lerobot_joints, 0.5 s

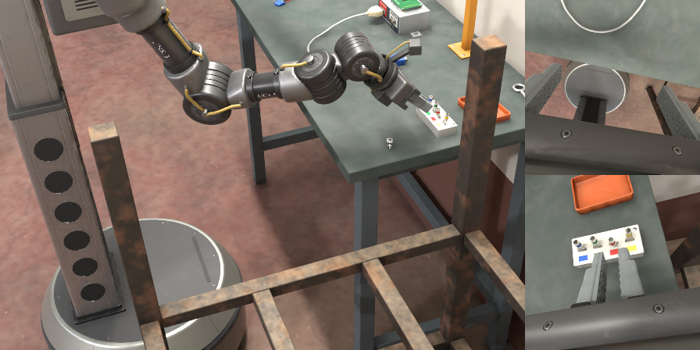R joints 21 -7 30 96 -23 -71 -8, 642 -352 68, 71 2 -71, 1 -100 -1, 15. L joints 101 -4 -98 77 -84 12 171, 527 -16 233, 0 0 -100, 0 -100 0, 110. Torso joints 786. Camera 1 -1523 953, 19 76 -63, 95 -30 -7
{"right_j1.pos": 20.7, "right_j2.pos": -6.7, "right_j3.pos": 29.9, "right_j4.pos": 96.3, "right_j5.pos": -23.2, "right_j6.pos": -70.9, "right_j7.pos": -7.9, "right_grip.pos": 14, "left_j1.pos": 100.6, "left_j2.pos": -3.8, "left_j3.pos": -98.2, "left_j4.pos": 77.3, "left_j5.pos": -83.6, "left_j6.pos": 12.3, "left_j7.pos": 171.1, "left_grip.pos": 100, "t1.pos": 786.2}

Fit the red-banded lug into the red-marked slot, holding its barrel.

{"right_j1.pos": 18.2, "right_j2.pos": 4.1, "right_j3.pos": 20.0, "right_j4.pos": 96.4, "right_j5.pos": -37.3, "right_j6.pos": -68.1, "right_j7.pos": 18.8, "right_grip.pos": 14, "left_j1.pos": 100.6, "left_j2.pos": -3.7, "left_j3.pos": -98.1, "left_j4.pos": 77.4, "left_j5.pos": -83.7, "left_j6.pos": 12.3, "left_j7.pos": 171.2, "left_grip.pos": 100, "t1.pos": 785.3}
